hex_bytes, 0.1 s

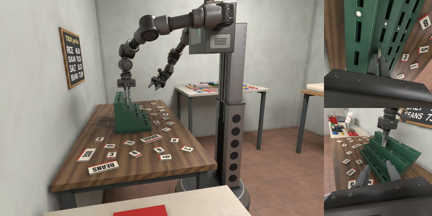R -76 224 1464, -41 29 -86, -89 -34 31, 46. L -228 251 1231, -1 100 -2, 98 2 17, 7. Base. Camera 419, -1 25 97, 100 4 0

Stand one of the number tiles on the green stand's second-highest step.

80080080080080080095C7FE80680480E7EA810CD5800800800
